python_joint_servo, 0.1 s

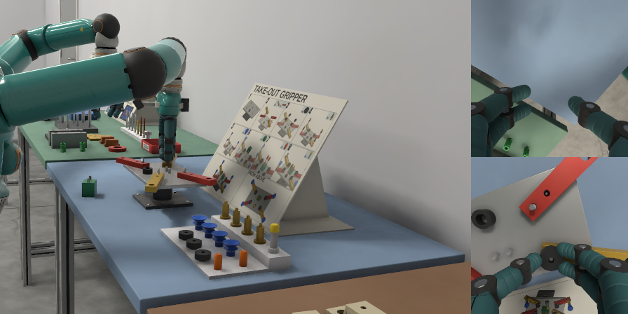R joints 128 41 -75 86 104 -94 -7, 508 6 950, 0 1 -100, 14 99 1, 16, tips 0 -17 145, 12 16 146, -12 16 146. L joints 133 104 -82 121 -65 100 -94, 392 335 1005, 0 0 -100, -78 -63 0, 41, tips 0 30 145, 12 -29 146, -12 -29 146. Torso joints 369. Base. Camera 250 -1367 1217, 29 94 -19, 96 -29 5
right.servo_j([2.226, 0.708, -1.311, 1.505, 1.809, -1.646, -0.130])
right.gripper.move(0.016)
right.move_thumb(0.000, -0.017, 0.145)
right.move_index(0.012, 0.016, 0.146)
right.move_middle(-0.012, 0.016, 0.146)
left.servo_j([2.330, 1.823, -1.423, 2.108, -1.128, 1.751, -1.641])
left.gripper.move(0.041)
left.move_thumb(0.000, 0.030, 0.145)
left.move_index(0.012, -0.029, 0.146)
left.move_middle(-0.012, -0.029, 0.146)
torso.move(0.369)
base.move(0.000, 0.000, 0.000)

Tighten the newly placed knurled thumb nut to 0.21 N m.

right.servo_j([2.254, 0.715, -1.352, 1.509, 1.833, -1.617, 0.380])
right.gripper.move(0.002)
right.move_thumb(0.000, 0.002, 0.136)
right.move_index(0.012, 0.000, 0.140)
right.move_middle(-0.012, 0.001, 0.140)
left.servo_j([2.329, 1.823, -1.424, 2.107, -1.128, 1.749, -1.641])
left.move_thumb(0.000, 0.029, 0.146)
left.move_middle(-0.012, -0.028, 0.147)
